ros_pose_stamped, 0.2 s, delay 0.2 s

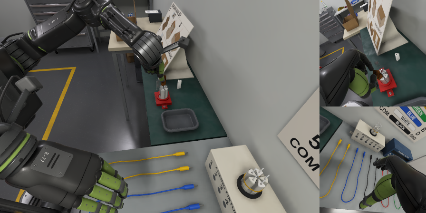R 456 -185 184, 0 0 -100, 100 0 0, 96, tips 15 -12 123, 21 106 124, 4 106 125, -13 107 122, -28 104 102. L 556 248 139, 22 14 -97, 29 -95 -7, 3, tips 17 -33 106, 18 -59 108, 7 -43 71, -10 -41 63, -21 -39 57. Base. Camera 594 -291 512, -6 71 -70, 100 8 0
right_pose: {position: {x: 0.4562, y: -0.1847, z: 0.1836}, orientation: {x: -0.707, y: -0.707, z: 0.001, w: 0.001}}
right_gripper: {position: 0.0960}
right_thumb: {thumb_x: 0.0149, thumb_y: -0.0120, thumb_z: 0.1231}
right_index: {index_x: 0.0211, index_y: 0.1056, index_z: 0.1242}
right_middle: {middle_x: 0.0039, middle_y: 0.1063, middle_z: 0.1253}
right_ring: {ring_x: -0.0125, ring_y: 0.1067, ring_z: 0.1216}
right_little: {little_x: -0.0281, little_y: 0.1043, little_z: 0.1022}
left_pose: {position: {x: 0.5555, y: 0.2481, z: 0.1387}, orientation: {x: -0.981, y: -0.141, z: -0.120, w: 0.054}}
left_gripper: {position: 0.0026}
left_thumb: {thumb_x: 0.0174, thumb_y: -0.0335, thumb_z: 0.1061}
left_index: {index_x: 0.0182, index_y: -0.0588, index_z: 0.1078}
left_middle: {middle_x: 0.0067, middle_y: -0.0434, middle_z: 0.0708}
left_ring: {ring_x: -0.0096, ring_y: -0.0406, ring_z: 0.0628}
left_little: {little_x: -0.0209, little_y: -0.0392, little_z: 0.0567}
base: {forward: 0.0000, left: 0.0000, turn_left: 0.000}

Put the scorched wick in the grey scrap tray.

right_pose: {position: {x: 0.4561, y: -0.1848, z: 0.1836}, orientation: {x: -0.707, y: -0.707, z: 0.001, w: 0.001}}
left_pose: {position: {x: 0.5722, y: 0.2246, z: 0.1326}, orientation: {x: -0.984, y: -0.117, z: -0.123, w: 0.051}}
left_gripper: {position: 0.0002}
left_thumb: {thumb_x: 0.0176, thumb_y: -0.0347, thumb_z: 0.1056}
left_index: {index_x: 0.0181, index_y: -0.0579, index_z: 0.1077}
left_middle: {middle_x: 0.0066, middle_y: -0.0433, middle_z: 0.0714}
left_ring: {ring_x: -0.0097, ring_y: -0.0407, ring_z: 0.0627}
left_little: {little_x: -0.0206, little_y: -0.0392, little_z: 0.0566}
